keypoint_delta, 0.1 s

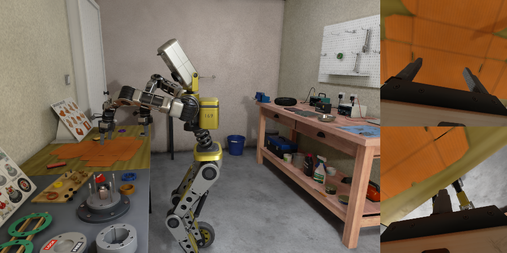R -284 439 1537, 3 100 -1, 29 0 96, 0. L -518 447 1443, -18 98 2, 9 0 100, 100. Base. Camera 514, 0 24 97, 100 1 0

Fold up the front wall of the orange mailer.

R490533461500500495501500505 L503536472495500500505500500 B500500500
